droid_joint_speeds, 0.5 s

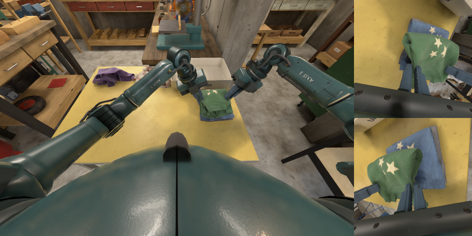R joints 59 52 -56 89 -85 85 30, 498 -233 938, -1 46 -89, 1 -89 -46, 6. L joints 55 1 -50 79 -122 89 64, 491 -103 939, 4 -47 -88, 8 -88 47, 7. Torso joints 406. Base. Head 0 54. Camera 102 0 1324, 58 0 -81, 0 -100 0

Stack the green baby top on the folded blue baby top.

[-0.05, -0.07, -0.03, -0.32, -0.02, -0.04, -0.30, 0.97, 0.02, -0.15, -0.07, -0.38, -0.05, -0.21, -0.16, 0.93, 0.000, 0.000, 0.000, 0.000, 0.00, 0.00]
